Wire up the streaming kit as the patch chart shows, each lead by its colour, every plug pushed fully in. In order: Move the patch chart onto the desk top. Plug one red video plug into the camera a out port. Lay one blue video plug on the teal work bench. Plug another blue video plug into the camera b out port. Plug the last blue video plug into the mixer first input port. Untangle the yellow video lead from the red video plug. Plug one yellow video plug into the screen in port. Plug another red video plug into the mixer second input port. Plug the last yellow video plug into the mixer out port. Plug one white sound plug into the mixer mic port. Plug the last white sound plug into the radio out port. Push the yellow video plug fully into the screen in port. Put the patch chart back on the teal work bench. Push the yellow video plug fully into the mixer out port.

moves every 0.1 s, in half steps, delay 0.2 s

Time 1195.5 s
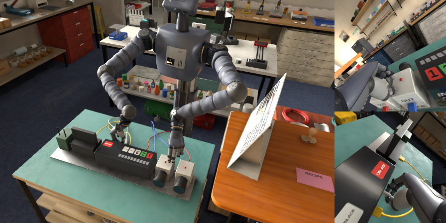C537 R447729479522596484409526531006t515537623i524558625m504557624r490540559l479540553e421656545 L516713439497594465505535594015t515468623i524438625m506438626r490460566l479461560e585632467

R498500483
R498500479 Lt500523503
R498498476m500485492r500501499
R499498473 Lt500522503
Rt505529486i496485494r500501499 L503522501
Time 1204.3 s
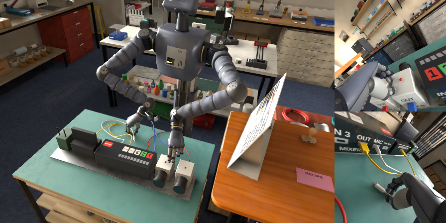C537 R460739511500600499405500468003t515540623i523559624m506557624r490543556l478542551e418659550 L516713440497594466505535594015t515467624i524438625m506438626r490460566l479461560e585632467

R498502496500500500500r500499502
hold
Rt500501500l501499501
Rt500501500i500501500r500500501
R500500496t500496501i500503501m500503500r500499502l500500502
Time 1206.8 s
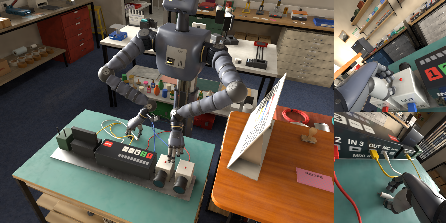C537 R464739504502600496408500462027t515526625i524568626m506568625r490540566l479539560e421659547 L516713440497594465505535594015t515467624i524438625m506438626r490460566l479461560e585632467

R504506495502478499500m500501500
R503508496501486502500t500498500i500501499e500492496
R501510497
Rt500497500
Lt501521502
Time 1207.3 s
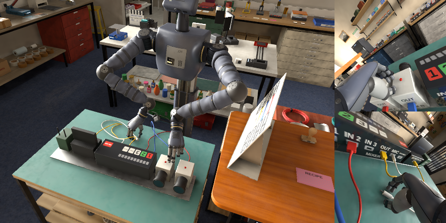C537 R465739503502600497417500444026t515527624i524568626m507568625r490540566l479539560e419656547 L516713440497594465505535594015t515467624i524438625m506438626r490460566l479461560e585632467

Rt500496501m500500501
Rt500501500
Rt501506499i499499500m500498499r500500498l500501498
Rt501511498i499496500m500496499r500500497l501500497
Rt501512497m500495498
Ri500496499r500500497l501501497
R498508496t501507498i500497499m500496499r500500497l501500497
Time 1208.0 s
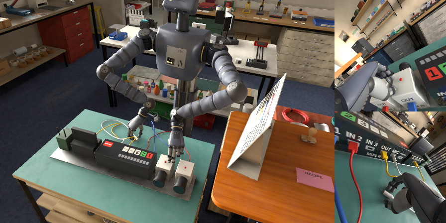C537 R466739503502600497418500443023t515529623i523568625m506566624r490540564l479539558e419656547 L516713440497594465505535594015t515468623i524438625m506438626r490460566l479461560e585632467

Rt500503500
Ri500498500r500500497l500500498
Rt500503500i500497500l500500498 Lt501521503
Rm499497500r500501497
Rt500504499i500496500l500501498
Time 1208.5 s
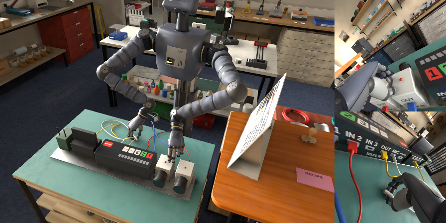C537 R465739503501600497418499443010t516538622i523564624m507562623r491540560l480539554e419656547 L516713439497594465505535594015t515468623i524438625m506438626r490460566l479461560e585632467

Rm500496500r499501498
Rt500505498r499501499
R500504500i500496499m500496499r499501499l500501499 L503520501
R502484504t500506498r500502499 L503500501
R501460506 L499476503t501520503
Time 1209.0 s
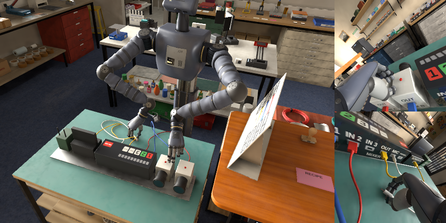C537 R465739503501600497418499443009t516538622i523563625m506561624r490541557l479540552e419656547 L516713439497594465505535594015t515468623i524438625m506438626r490460566l479461560e585632467

R493444513501502497500l500501500e479468507 L487454505502504499500
R485440522501506497500e473464512 L467440506500510500500t499496500
R468448529502510499500e466468525 L440454512499516498500t499485499
R453460534504512498500e460472540 L413476515501522497500t499483498
R440470537503516496500e457474550 L399488515502526499500t500488498
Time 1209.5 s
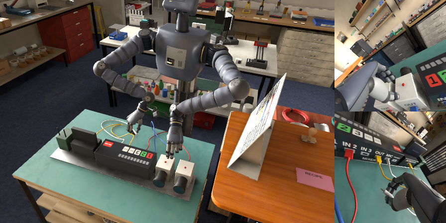C537 R464728506502600498417501445008t516538622i523562624m506561624r490543556l478542551e415650549 L513704440497594467508533594034t516486627i524438625m506438626r490460566l479461560e585627466

R435474539503518496500e454472559 L397492519502528499500
R436476541503518496500e454472566 L400492524502528499500
R437476538504518495500e459472567 L403492527500526500500
R434480538504518495500e464472569 L402492530501526502500
R431484532502520495500e470474571 L402494532501528502500
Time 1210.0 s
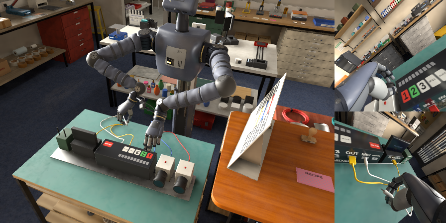C537 R450720515505600499410504456008t516538622i523562624m506561624r490543556l478542551e403642563 L489700445491595469529532590017t515469625i524438625m506438626r490460566l479461560e569624466

R429488529502522495500e474476571 L403494536500528500500
R427490525503522496500 L404492538498528501500
R424492523503522496500 L406492541499528503500
R423496521502524495500 L410494544499526503500
R421498517502524495500 L413498545499526503500
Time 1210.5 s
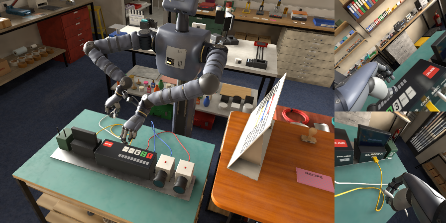C537 R431715525510600500404509474008t516538622i523562624m506561624r490543556l478542551e395635583 L461698454484595473551531580017t515469624i524438625m506438626r490460566l479461560e551624470

R420500516502524495500 L419506543499524503500
R421500513502524495500e497486540 L440528532501518502500
R423500514502524495500e498488535 L461552521501512502500
R436500512501522497500e498488526 L482568509499506503500
R453500509501516497500e500494513 L497570504
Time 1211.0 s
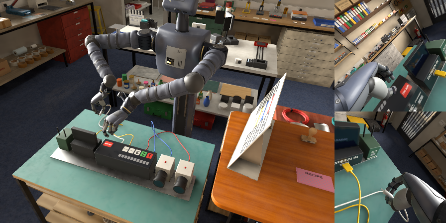C537 R408714530516599499401516499008t516538622i523562624m506561624r490543556l478542551e393632598 L436700467477595478569532564017t515469624i524438625m506438626r490460566l479461560e536628476

R475498504 L504554500
R494500501500502500500 L502534499e503534505
L502528499e505536504
R499502498 L501532497e507536505
L499536494t500508503
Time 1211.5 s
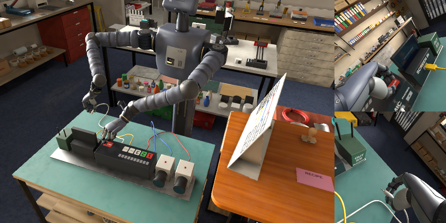C537 R397714533518598497402518511008t516538622i523562624m506561624r490543556l478542551e393630602 L434713468475594478571534562012t515465623i524438625m506438626r490460566l479461560e534639479

L499540494t501511504
Lt500515505
R495504496 Lt500520506
Lt501523506
Lt501526506
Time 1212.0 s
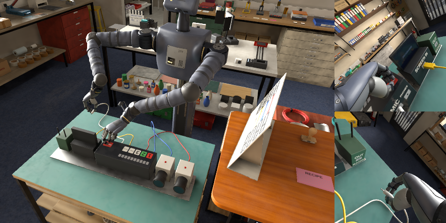C537 R398714533518598497402518511008t516538622i523562624m506561624r490543556l478542551e393630602 L434715469474594478570534562003t515455620i524438625m506438626r490460566l479461560e535643479

Lt501529506
Lt501531506
R493504495 Lt501533506
R492506493 Lt501534506
Lt500536506
Lt500538505
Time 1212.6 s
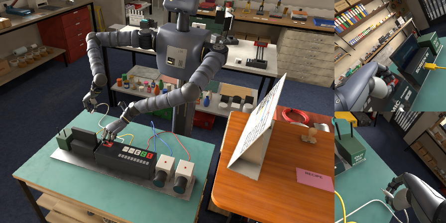C537 R397714533518598497402518511008t516538622i523562624m506561624r490543556l478542551e393630602 L434714468473594477570535562006t516459621i524438625m506438626r490460566l479461560e535643479

Lt500538505
Lt500539504
Lt500539504
Lt500540503
Lt500541503
hold
Lt500542503
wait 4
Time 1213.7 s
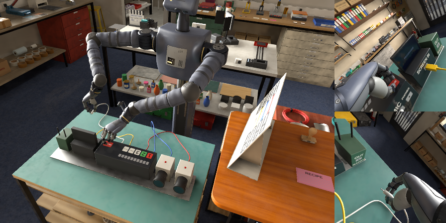C537 R397714533518598497402518511008t516538622i523562624m506561624r490543556l478542551e393630602 L433713468473594477570535562009t516462622i524438625m506438626r490460566l479461560e535642479

R480512479503504496500
R463520461503510494500 L505540502t500541502
R452528444502514492500 L505538502
R444532434502514492500
R447534435504514491500 L505536504
R455532438503512494500e513516427 Lt499540503
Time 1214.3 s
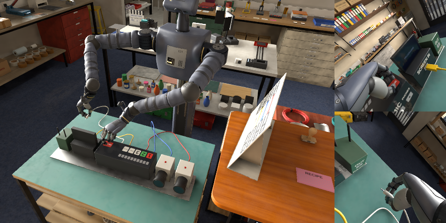C537 R389718524522597497405522520008t516538622i523562624m506561624r490543556l478542551e393632595 L433713468473594477570535562011t517463622i524438625m506438626r490460566l479461560e535642479

R465532444
R473530449500504500500
R479528457 Lt498540503
R485524463500500500500
R492516477 Lt498540502
